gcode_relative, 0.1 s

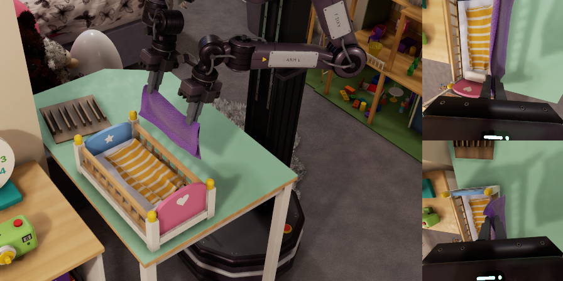R 360 -43 977, 29 0 -96, -96 -1 -29, 8. L 353 138 977, 29 0 -96, -96 -2 -29, 6. Base. Camera 1087 1102 1964, -48 -58 -66, -79 62 4

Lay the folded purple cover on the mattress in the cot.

T1 G91 G1 X20.9 Y5.9 Z0.6 A0.0 B0.3 C0.0 S7.9
T2 G91 G1 X20.3 Y6.3 Z0.6 A-0.1 B0.3 C0.2 S7.1
